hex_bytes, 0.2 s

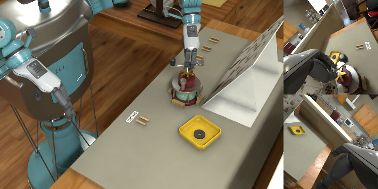R -247 629 640, 0 100 0, 83 0 -55, 96, tips 15 -12 123, 21 106 124, 4 106 125. L 142 767 983, 0 100 -1, -10 0 100, 11, tips 16 -33 124, 24 -59 125, 7 -59 125. Base. Camera 944, -2 68 73, 100 3 0

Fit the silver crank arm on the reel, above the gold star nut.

800800800800800800000800800800800800800800800800801805840800800808FFF800800800800800800800800800800800800
